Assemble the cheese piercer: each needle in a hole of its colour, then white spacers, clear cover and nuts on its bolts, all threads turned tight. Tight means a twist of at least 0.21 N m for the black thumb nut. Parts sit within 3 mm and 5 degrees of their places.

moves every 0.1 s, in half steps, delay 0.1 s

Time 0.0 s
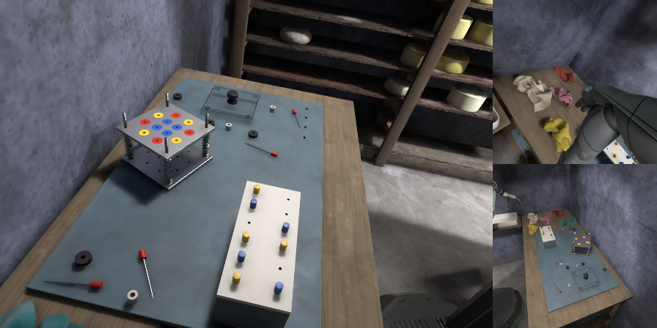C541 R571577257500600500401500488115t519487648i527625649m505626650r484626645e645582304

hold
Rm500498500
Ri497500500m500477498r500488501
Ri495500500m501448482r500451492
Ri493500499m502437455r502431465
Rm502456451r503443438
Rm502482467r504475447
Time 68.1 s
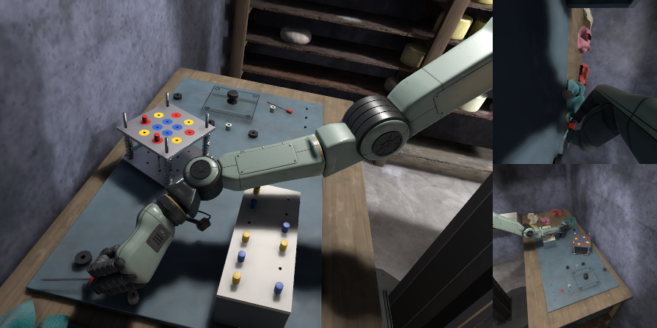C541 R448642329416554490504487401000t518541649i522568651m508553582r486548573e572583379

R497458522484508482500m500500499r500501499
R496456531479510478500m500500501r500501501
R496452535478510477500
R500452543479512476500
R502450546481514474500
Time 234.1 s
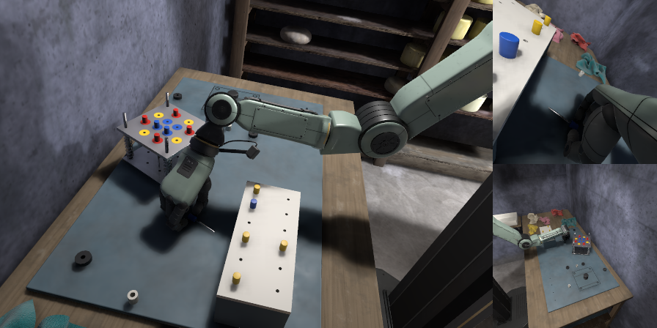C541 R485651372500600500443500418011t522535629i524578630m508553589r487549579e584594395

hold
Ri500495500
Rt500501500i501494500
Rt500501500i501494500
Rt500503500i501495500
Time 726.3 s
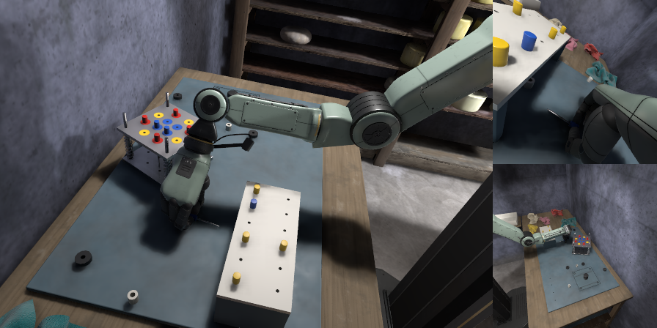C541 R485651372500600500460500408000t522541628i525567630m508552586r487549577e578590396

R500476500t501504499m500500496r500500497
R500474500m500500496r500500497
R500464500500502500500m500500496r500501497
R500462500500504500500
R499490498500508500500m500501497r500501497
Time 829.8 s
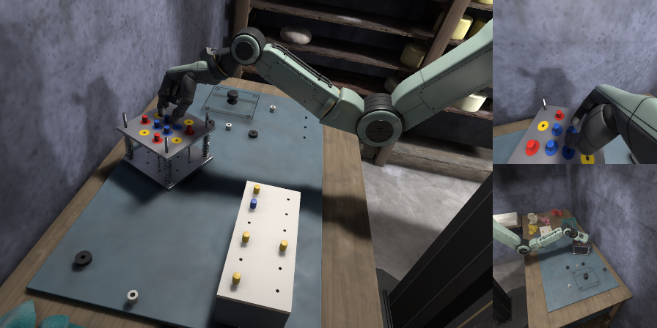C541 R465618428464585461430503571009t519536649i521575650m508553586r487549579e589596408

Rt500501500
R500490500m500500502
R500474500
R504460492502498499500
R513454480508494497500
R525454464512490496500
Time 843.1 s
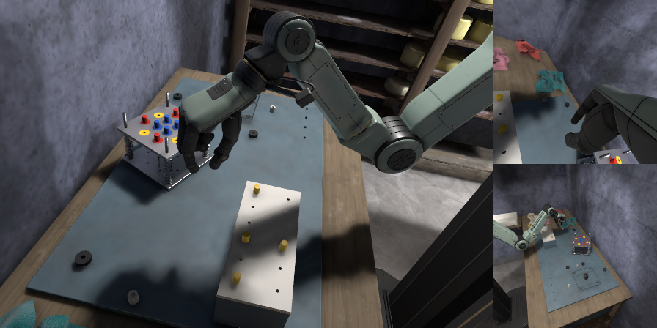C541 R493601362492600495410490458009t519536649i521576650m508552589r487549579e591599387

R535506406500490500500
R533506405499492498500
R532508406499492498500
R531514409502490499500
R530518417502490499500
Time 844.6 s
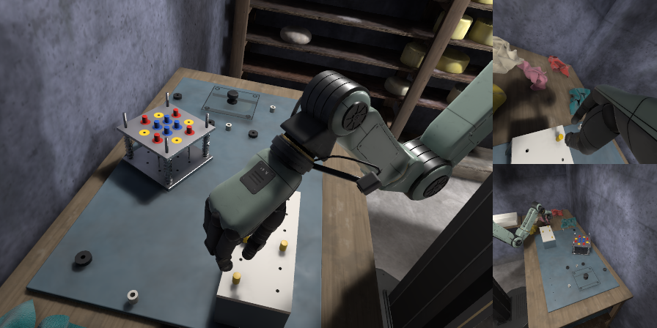C541 R508608321494600495417492445009t519536649i521576650m508552589r487549579e599602372

R501546502
R500542500
R500534500
R500524500
R501512502
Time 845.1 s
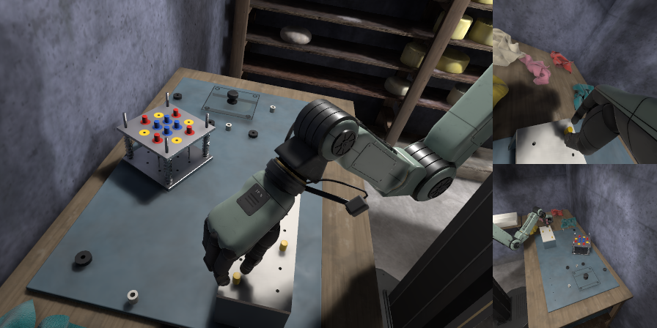C541 R508619321494600495417492445010t520535649i521577650m508553590r487549579e604604374

hold
R500500500
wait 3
Rt500505500i501496500
Rt500506500i501494500
Rt500506500
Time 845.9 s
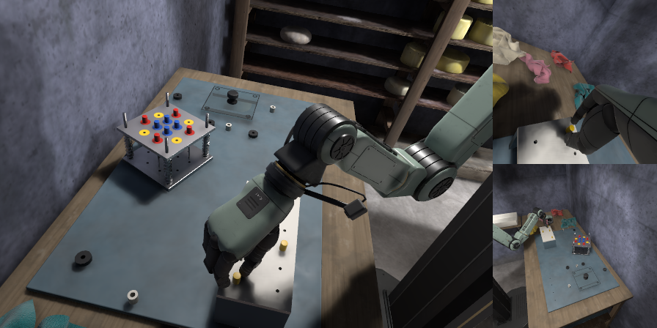C541 R509620321494600495417492445007t520537649i521575650m508553590r487549579e605605375

Rt499505500i500494500
Rt499505500i500494500
Rt500502499i500498499
R500500500t501506498i501495498m500500499r500500499
Rt502510496i502491496m500499496r500500496
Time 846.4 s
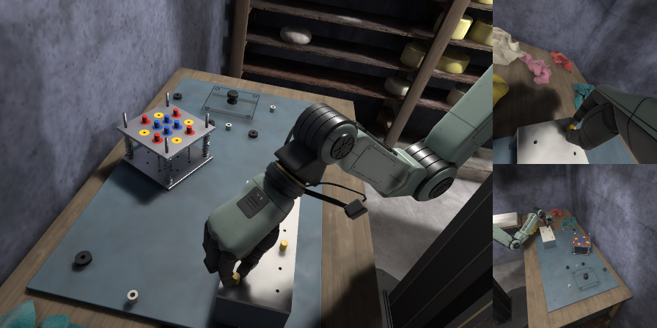C541 R509620321494600495417492445001t519541649i521570651m508553590r487549579e605605375

R500488500t502511497i502490497
R500468500t501511497m500500496r500500496
R500448500i501490497m500500496r500500497
R500436500t501510497m500500496r500500497
R500430500m500500496r500501497
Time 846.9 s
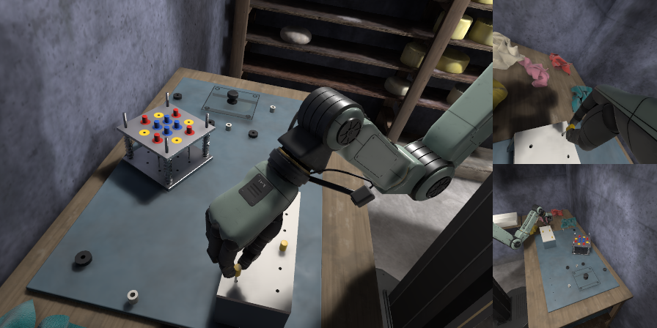C541 R509612321494600495417492445000t520543649i522570650m508552583r487549574e602603374

R500432500
R496438505500502500500m500500496r500501497
R489448518500506500500
R477458540500512500500m500501497r500501497
R463464563500516500500
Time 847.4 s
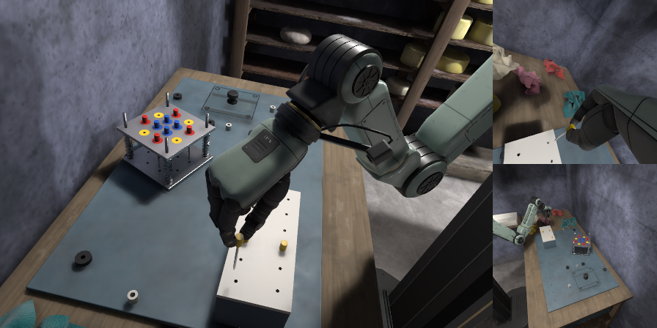C541 R507595324493600495415492448000t520543649i521569650m508552578r487550569e594598371

R453474580502518499500
R449482586500518497500
R449488588500518500500
R449492588501518502500
R449496588500518500500
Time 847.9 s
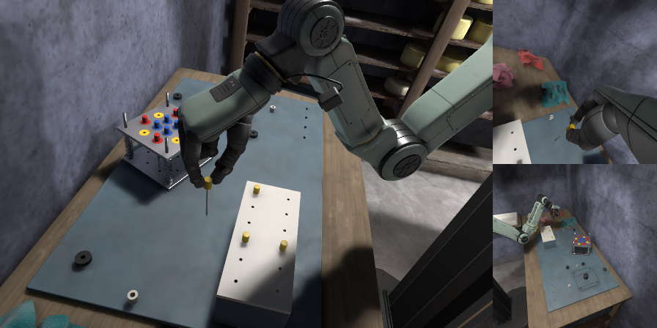C541 R493589346493600496407492463000t520543649i521569650m508553577r487551568e585594377

R449496588500516500500
R449500588501516502500
R448502587501516502500
R448504587500516500500
R449506588500516500500
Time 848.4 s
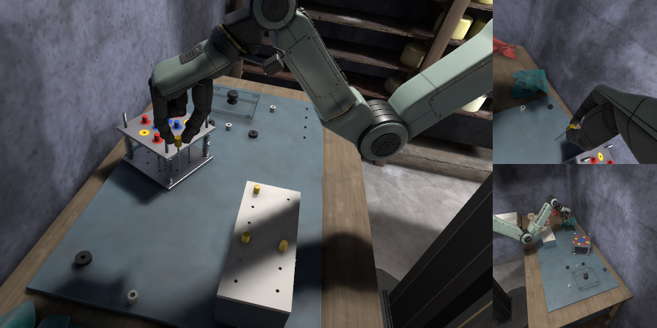C541 R478589371493600497403493478000t520543649i521569650m508553577r487551568e578590387

R449506588501516502500
R448508587501518502500
R449510586501518502500
R449512586501518502500
R449516586501518502500
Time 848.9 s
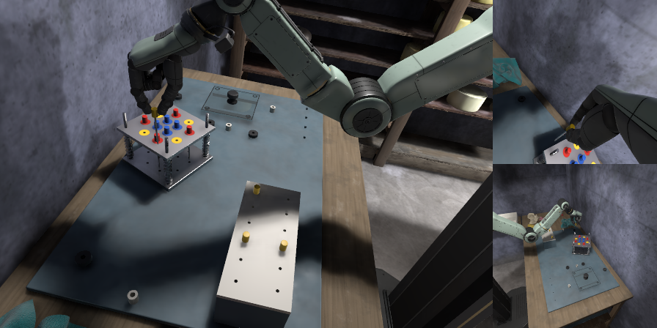C541 R464592395493600498400493494000t520543649i521569650m508553577r487551568e571583397

R453520583501520502500
R462520566501518502500
R474522542501516502500
R486516521501510502500
R495508506
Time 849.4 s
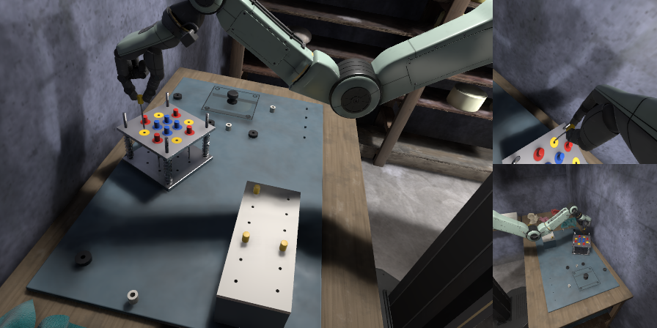C541 R453597413494600499401494510000t520543649i521569650m508553577r487551568e565576403

hold
hold
R502500499501502502500
hold
hold
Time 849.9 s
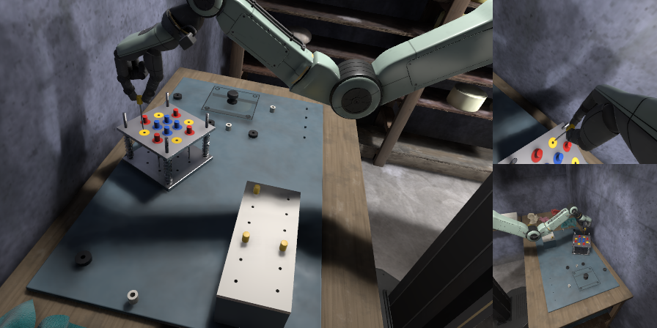C541 R453598414492600500401492512000t520543649i521569650m508553577r487551568e566577403

R500504497
R502508499
R500510500
R500508500
R500508500
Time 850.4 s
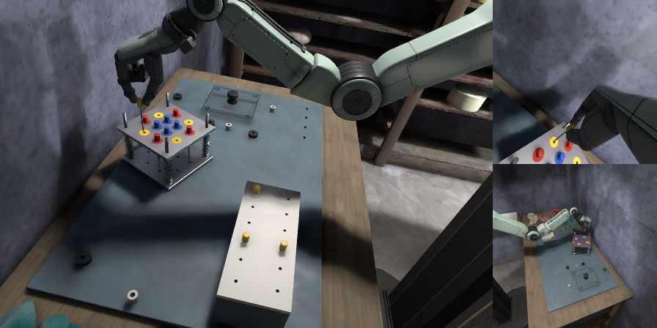C541 R453599414493600500401493512000t520543649i521569650m508553577r487551568e566577403

R500506500
R500506500
R500504500
R500502500
hold
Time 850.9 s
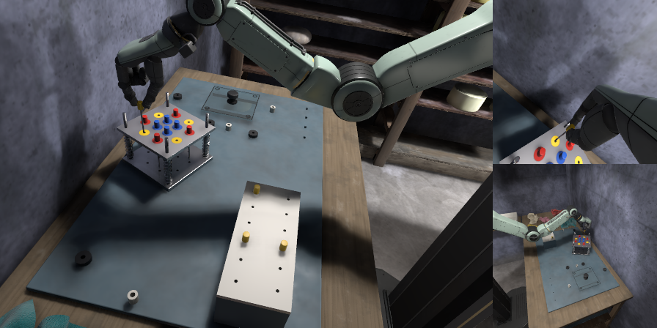C541 R453601413492600500401493512000t520543649i521569650m508553577r487551568e567578403

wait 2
R500516500
R502534499
R502544499
R500546500
R503546500500500503500
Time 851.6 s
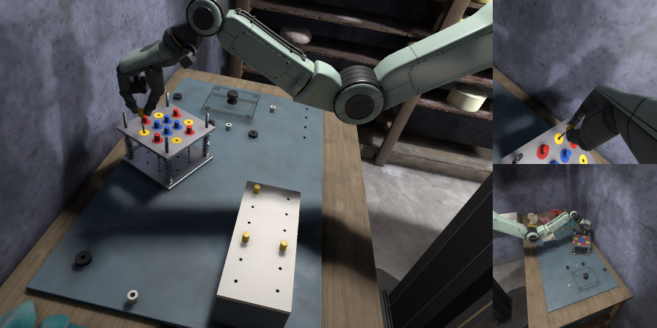C541 R453607413493600500401493512000t520543649i521569650m508553577r487551568e568580403

R503542500
R500532500
R500522500
hold
hold
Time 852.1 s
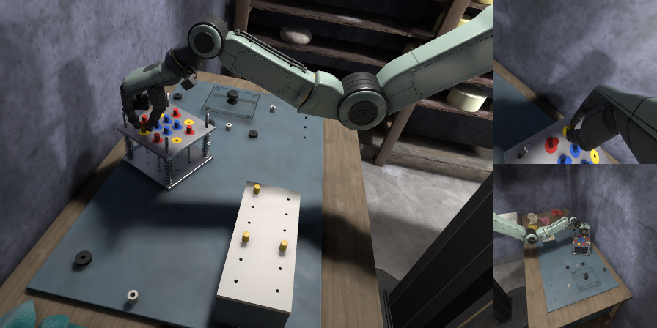C541 R453617413492600500401492512000t520543649i521569650m508553577r487551568e571583403

hold
R499500498
Rt501507498i501492498m500501499r500501500
Rt500502499i500497499m500500499
Rt500499500i500501500m500499500r500499500
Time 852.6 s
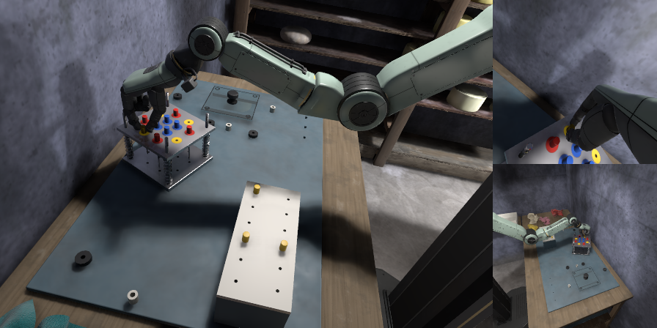C541 R453618413491600500401491512000t519543649i521569650m508554576r487551568e571583402

Rm500499501r500499500
Ri500501500
Rt501499500i500501500
Rt500497500i499503500
Rt500495500i499505500m500500502r500499503
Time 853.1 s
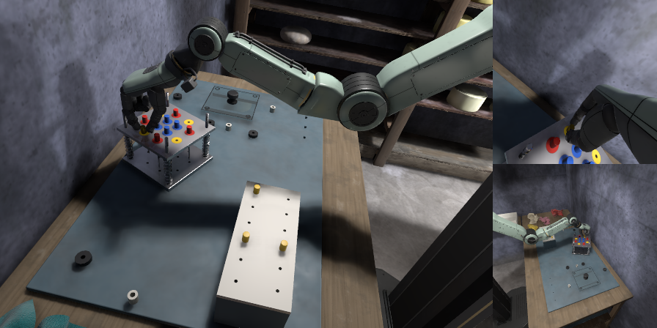C541 R453618413491600500401491512002t519541649i521571651m508553577r487550568e571583402

Rm500497505r500499506
Rt500498500i500502500m500499508r500498507
Rm500500505r500499507
Rm500500504r500500506
Rm500500503r500500504
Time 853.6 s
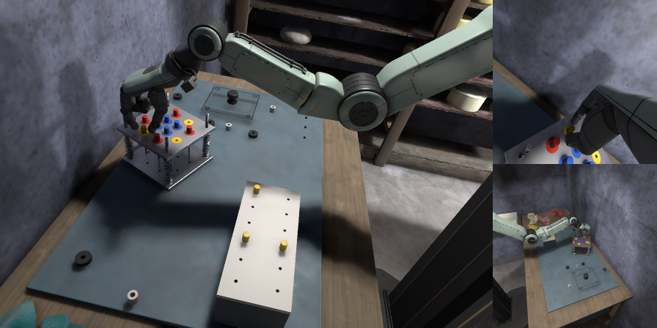C541 R453618413491600500401491512008t519536649i521576651m508551584r487548576e571583402

hold
R500496500m499501502
R500482500m499501502
R502466499500498500500m500501502
R512458489500494500500
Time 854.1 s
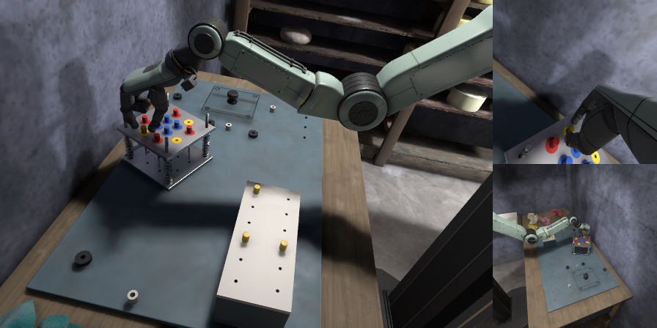C541 R453616413491600500401491512009t519536649i521576651m508552588r487548579e571583402

R525458476500490500500m500500501
R543462458502484499500
R560466440500482497500
R570476430499482498500
R570484427499482498500
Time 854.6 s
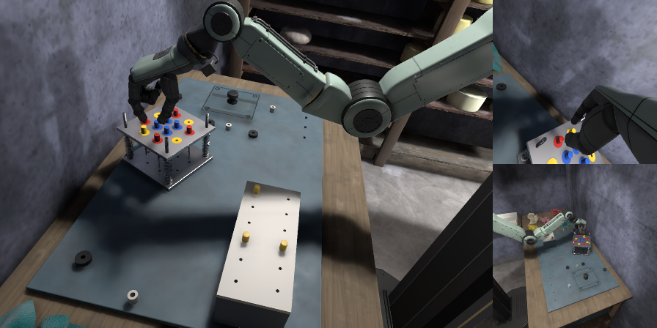C541 R462605405491600499400491501009t519536649i521576651m508552589r487548579e575587400

R570488427499482498500
R573492427499482498500
R573496427500482497500
R572496426500482497500
R573498425499484498500
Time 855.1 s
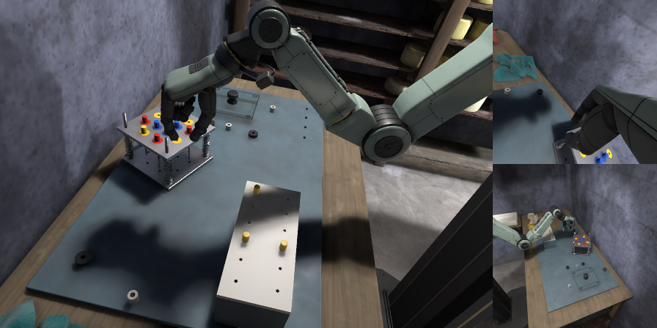C541 R482602385491600498402491484009t519536649i521576651m508552589r487548579e587597393

R573500425499484498500
R573502427499482496500
R573504427499482496500
R572506426499484498500
R572508426499484498500
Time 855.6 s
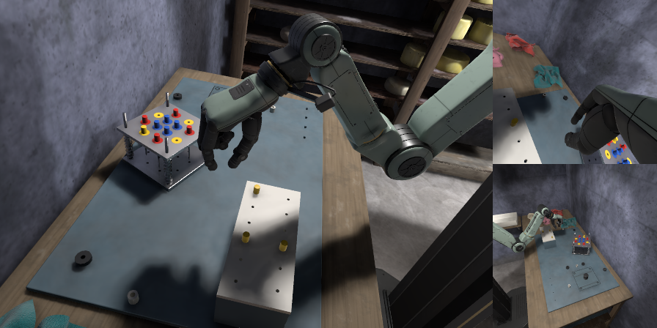C541 R503601365492600497405491469009t519536649i521576651m508552589r487548579e599603387

R572508426499482498500
R572510426499480498500
R568516431499480498500
R563520437499480498500
R546520455499484498500
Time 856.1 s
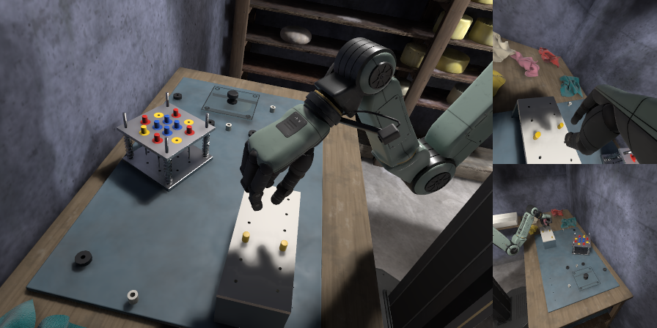C541 R523604345492600496412491453009t519536649i521576651m508552589r487548579e612608383

R527518472499488498500
R512512486499492498500
hold
hold
hold
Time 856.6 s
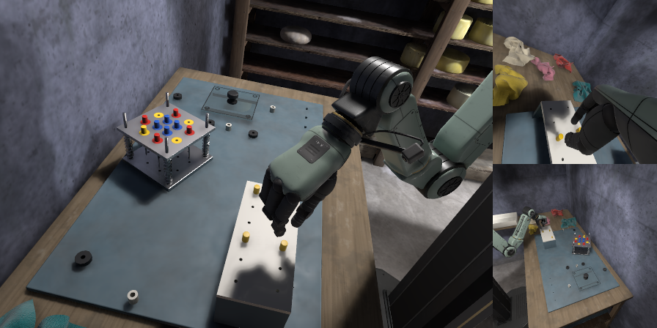C541 R530608338493600495417492445009t519536649i521576651m508552589r487548579e617610382

hold
hold
hold
R501500502
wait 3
R500520500t500499500i499501500
R500540500
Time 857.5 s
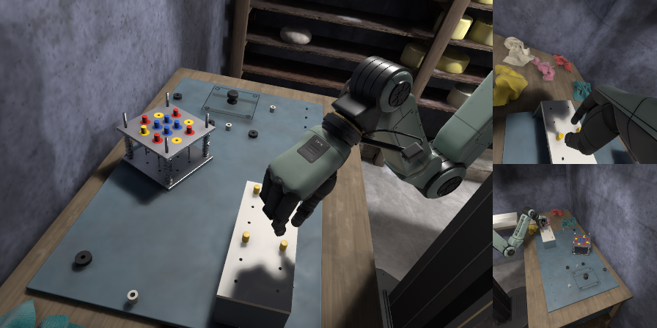C541 R530608338494600495417492445009t519536649i521576651m508552589r487548579e617610383

R500546500
R501542502
R501534502
R500524500
R500512500
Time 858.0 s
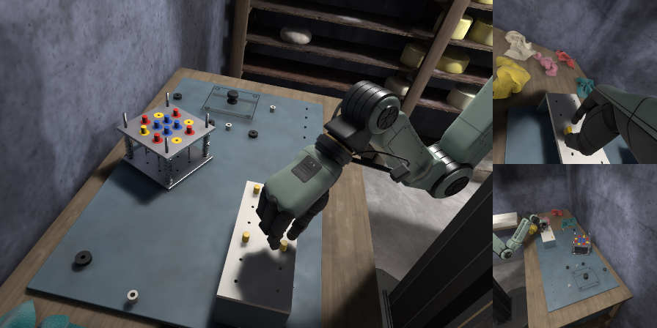C541 R530619338494600495417492445010t519535649i520577651m508552589r487548579e624612385

R500504500
hold
hold
Rt501504500i501495500
Rt500506500i501493500
Ri501493500
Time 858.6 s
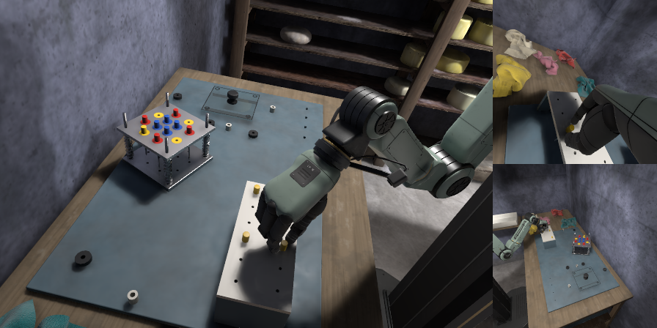C541 R530620338494600495417492445007t519537649i521574651m508552589r487548579e625612385

Rt500505500i501493500
Rt500505500i501493500
Rt500503499i500496498
Rt501506498i501492497m500500498r500500498
Rt501510496i502490495m500500496r500500496
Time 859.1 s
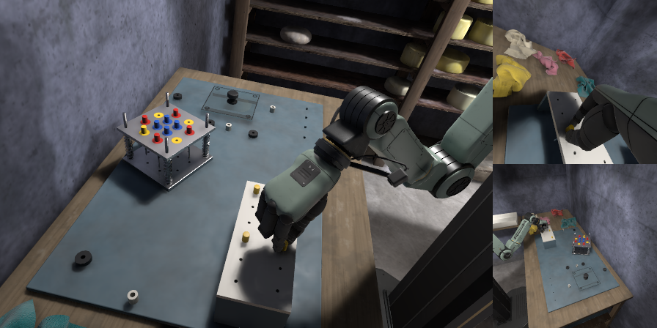C541 R530620338494600495417492445001t519541649i521568651m508552589r487548579e625612385

R500488500
R500466500t501512497i502489497m500500496r500500496
R500446500t501510498i501491498m500500496r500500497
R500432500t501506499i500493498m500500496r500500497
R500428500i501493498m500500496r500501497
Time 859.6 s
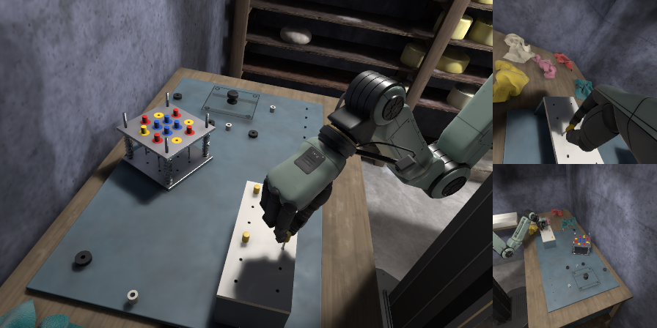C541 R530612338493600495417492445000t519542649i522568651m508552583r487548573e621611384

R500430500
R493436508502502499500t502508498i502491497m500501497r500501498
R481446522502504499500t502507498i501492497r500501498
R467456542500508500500t501506498i500494498r499501498
R448466564500510500500m500500501r500501500
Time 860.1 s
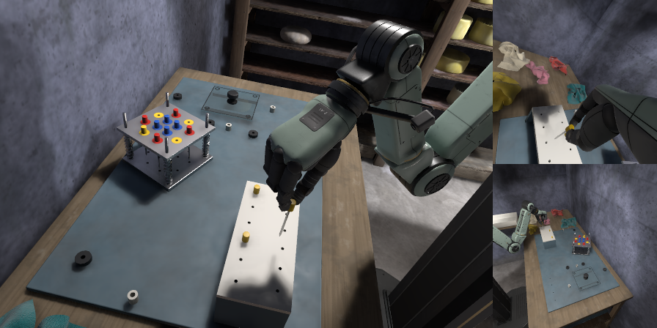C541 R527594342493600495416492447000t519541649i522568651m508553578r487550570e607607380

R437476580502512499500r500500502
R435484584502512499500i501493498
R434490582500510500500t501507499i501492498r500500501
R434496582500510500500t501508498i501491497m500500499r500500499
R434500582500510500500t502509498i502490497m500500498r500501498
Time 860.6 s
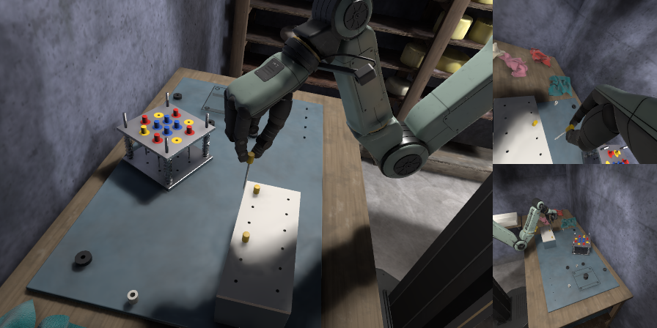C541 R510589363494600496411493456000t519541649i522568651m508553579r487550571e594601387

R434502585501510502500t502510497r500501497
R434504585501510502500t502512496i502489496m500500498
R434508582501510502500
R436510581500512503500t501511497m500501499
R434512582500512503500
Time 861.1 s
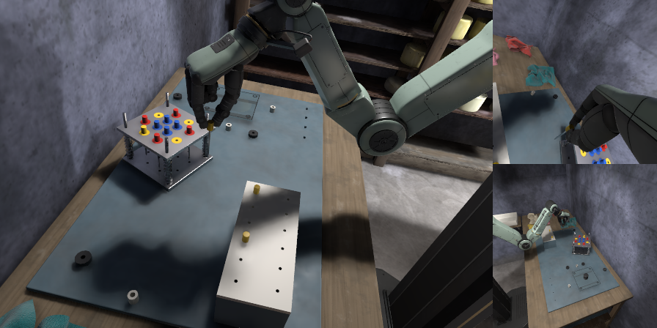C541 R491590386494600496407493464000t520542648i522568650m508554577r487551568e584594397

R436516581501512502500
R436522578501512502500
R448526564501510502500
R465526544501510502500
R480520523
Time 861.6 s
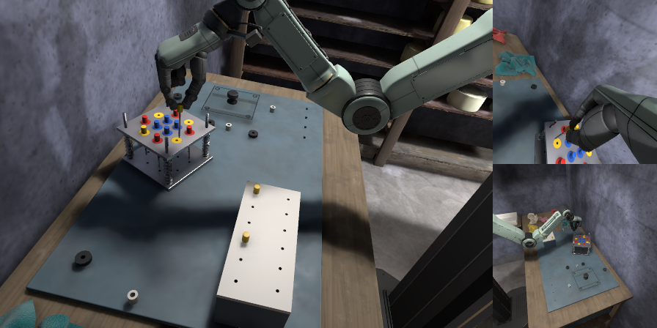C541 R474596407494600496404494474000t519542649i522568650m508554576r487551568e577587406

hold
Rt502509497i501491497m500500499
R500500497501502502500t502506498i501494498m500499500
Rt502505499i501495499m500499502r500500501
Rm500499503r500499502
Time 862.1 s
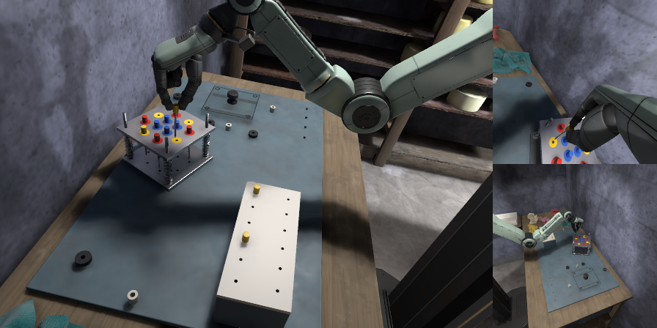C541 R473598409493600497403493477000t520541649i522568650m508554576r487551568e576587407

Rt501506499m500500503r500499503
R501502502
R505504504
R505508504
R501510502
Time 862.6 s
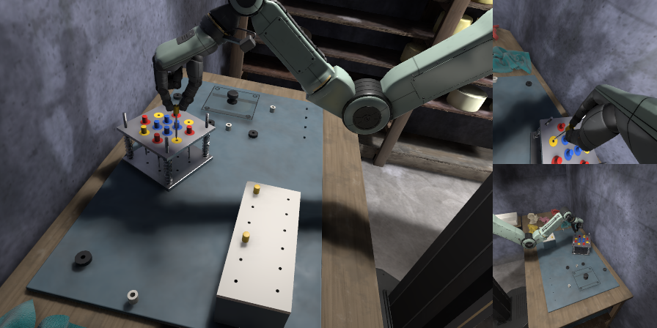C541 R473599409493600497403493477000t520542649i522568651m508554579r487550571e577588407

R500510500m500499501r500500501
R500508500
R500506500
R502506499
hold
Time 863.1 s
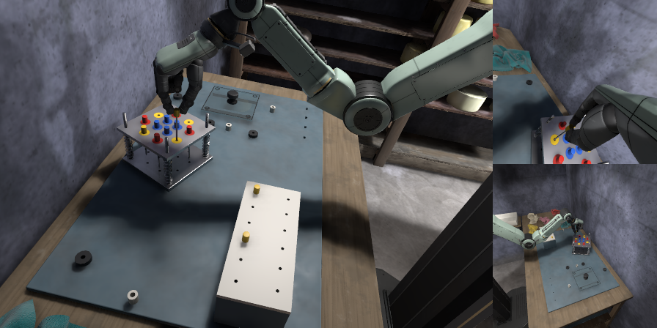C541 R473601409493600497403493477000t520542649i522568651m508553580r487550572e578589406

hold
hold
R497516500502500499500
R496534498
R498544497502500496500
R497546500
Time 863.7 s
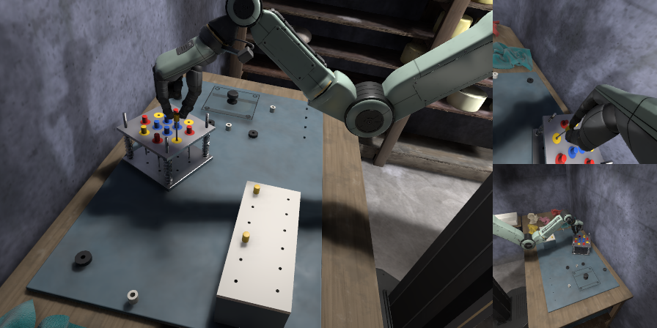C541 R473605409494600498403493477000t520542649i522568651m508553580r487550572e579590406

R497544500502500499500
R499542498502500499500
R502532499502500499500
R500522500
hold
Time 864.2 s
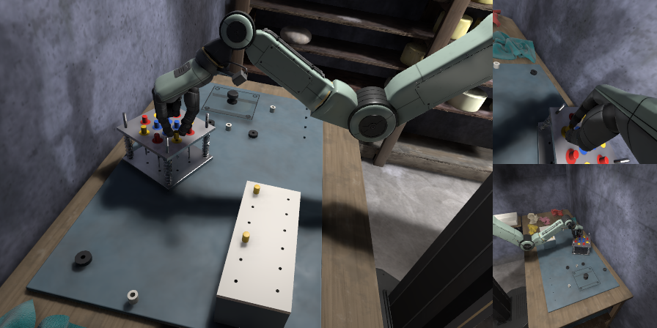C541 R473616409496600499403496477000t520542649i522568651m508553580r487550572e581592405

R500502500
hold
hold
Rt500504499i500495499
Rt500501500i500498500
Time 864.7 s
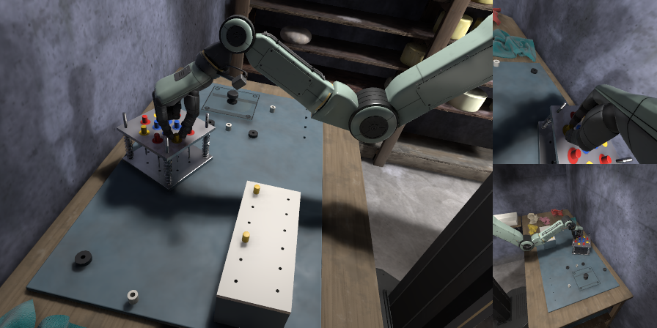C541 R473618409496600499403496477000t520542649i522568651m508553580r487550572e582592405

Rt500499500i501500500
Ri500501500
Rt500499500
Ri500501500
Rt501497500i500503500
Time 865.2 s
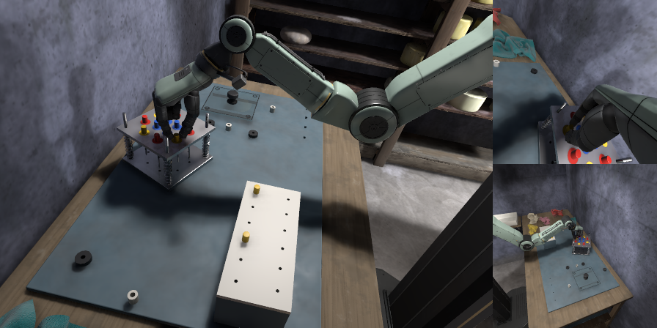C541 R473618409496600499403496477002t520540649i522570652m508553580r487550572e582592405

Rt500494500i499508499m500500502r500499502
Rt500496500i499506499r500499505
Rm500500503r500499506
Rt500501500m500500503r500499505
hold
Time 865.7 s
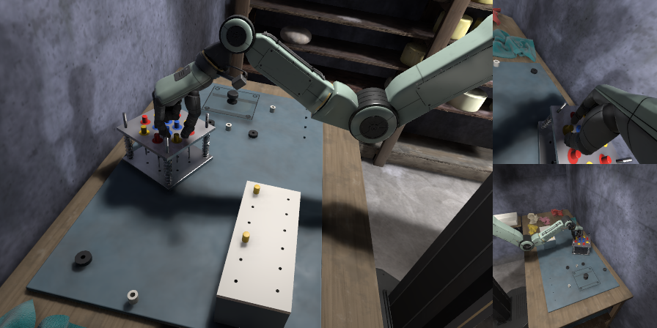C541 R473618409496600499403496477010t520535649i521576650m508553583r487549577e582592405

Ri500499500m500500503
Rr500500501
Rm500500503
Rm500500503
R500496500
R500482500
R502470496
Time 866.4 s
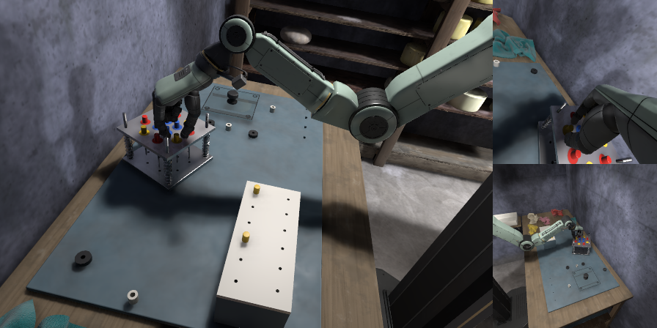C541 R473617409496600499403496477009t520536649i521576650m508552589r487548580e582592405

R510468483500496500500
R521470464500492500500
R535474441498488501500
R545478421498488501500
R553482410500488500500
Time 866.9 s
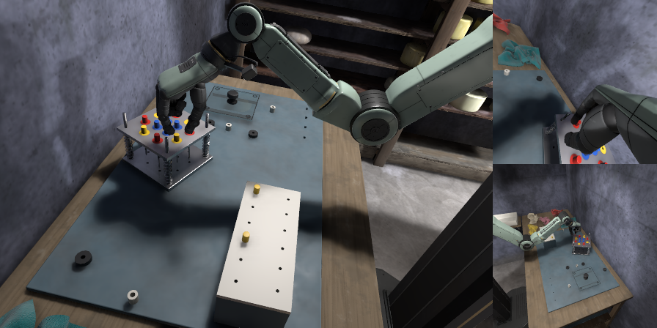C541 R477609401495600499404495471009t520536649i521576650m508552589r487548580e583593402

R554484409499488498500
R554488409497488500500
R553492410497488500500
R554494409497488500500
R553494408498488501500
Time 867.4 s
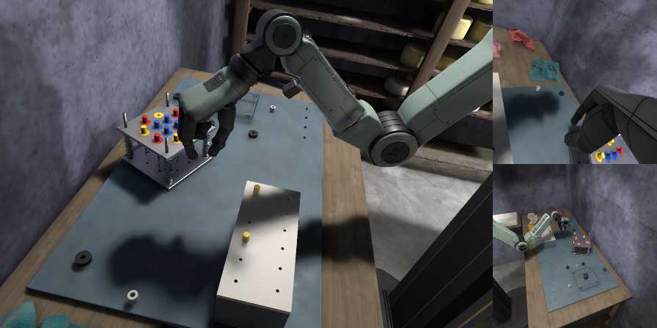C541 R492605376494600498408494461009t520536649i521576650m508552589r487548580e591600393

R553498408500488500500
R554500409499486498500
R551504412497486500500
R547510420497488500500
R535514441498490501500
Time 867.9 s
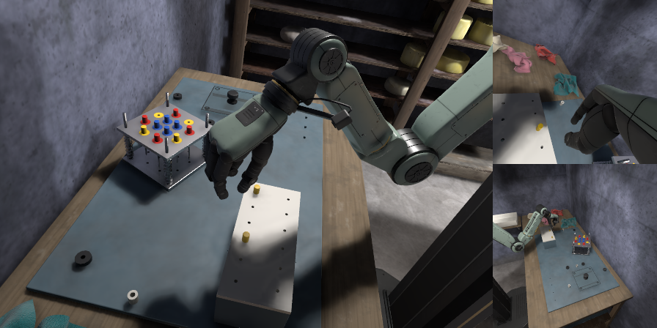C541 R507605351494600496414493450009t520536649i521576650m508552589r487548580e600604384

R522518463498490501500
R510512483
hold
hold
hold
